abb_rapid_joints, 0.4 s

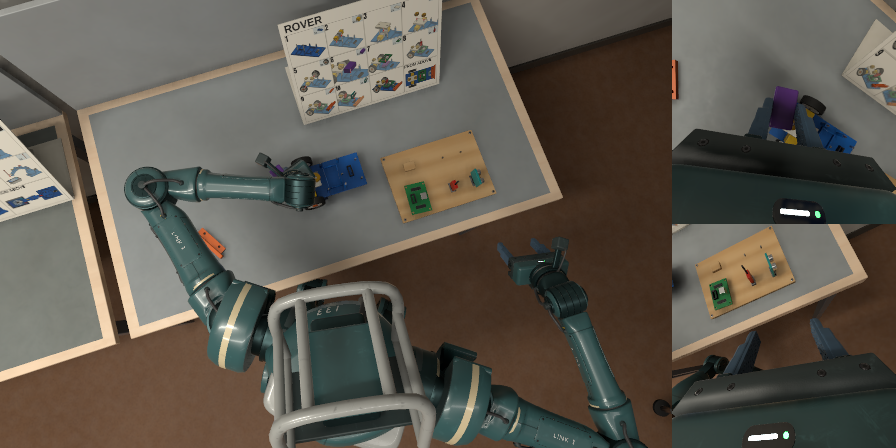R joints 100 98 -101 134 -100 54 14, 398 -323 971, 55 26 -79, 42 -91 0, 71. L joints 90 56 -91 132 -114 108 128, 392 276 956, 28 41 -87, 83 -55 1, 31. Torso joints 366. Base. Camera 143 56 2008, 16 5 -99, 30 -95 0
T_ROB_R: MoveAbsJ [100.1,97.6,-100.8,133.7,-99.8,53.5,13.9], vmax, fine, tool0;
T_ROB_R: g_MoveTo 70.8;
T_ROB_L: MoveAbsJ [90.3,56.5,-91.5,131.8,-114.0,107.8,128.4], vmax, fine, tool0;
T_ROB_L: g_MoveTo 31.0;
Set_torso [366.5];
Set_base [0.0,0.0,0.0];

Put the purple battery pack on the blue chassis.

T_ROB_R: MoveAbsJ [100.4,97.7,-100.5,133.8,-99.3,53.9,13.7], vmax, fine, tool0;
T_ROB_L: MoveAbsJ [90.9,40.1,-97.0,123.5,-120.2,102.3,123.7], vmax, fine, tool0;
T_ROB_L: g_MoveTo 0.4;
Set_torso [363.3];
Set_base [0.2,0.1,0.0];
